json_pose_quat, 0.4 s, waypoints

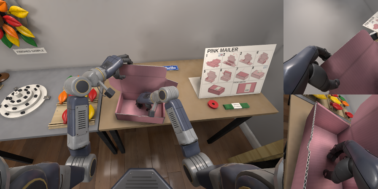R 483 -13 818, 8 -3 -100, 50 87 1, 31, tips 15 24 124, 24 71 125, 6 69 126, -10 40 67, -21 39 60. L 548 73 1051, 55 -39 -74, -60 43 -67, 52, tips 15 -14 124, 24 -80 125, 6 -81 125, -10 -40 66, -22 -39 60. Base. Head 0 52. Camera 103 0 1432, 62 0 -79, 0 -100 0
{"right": {"position": [0.483, -0.013, 0.818], "rotation": [0.040, 0.258, 0.965, -0.005], "gripper": 0.031, "thumb": [0.015, 0.024, 0.124], "index": [0.024, 0.071, 0.125], "middle": [0.006, 0.069, 0.126], "ring": [-0.010, 0.040, 0.067], "little": [-0.021, 0.039, 0.060]}, "left": {"position": [0.548, 0.073, 1.051], "rotation": [0.166, -0.427, 0.830, -0.318], "gripper": 0.052, "thumb": [0.015, -0.014, 0.124], "index": [0.024, -0.080, 0.125], "middle": [0.006, -0.081, 0.125], "ring": [-0.010, -0.040, 0.066], "little": [-0.022, -0.039, 0.060]}, "base": [0.000, 0.000, 0.000], "head": [0.001, 0.909]}

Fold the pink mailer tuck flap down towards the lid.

{"right": {"position": [0.481, -0.014, 0.801], "rotation": [0.036, 0.258, 0.965, -0.012], "gripper": 0.039, "thumb": [0.017, 0.021, 0.125], "index": [0.024, 0.082, 0.127], "middle": [0.006, 0.070, 0.126]}, "left": {"position": [0.579, 0.068, 1.031], "rotation": [0.199, -0.385, 0.803, -0.410], "thumb": [0.014, -0.014, 0.124], "ring": [-0.010, -0.041, 0.065], "little": [-0.021, -0.039, 0.060]}}
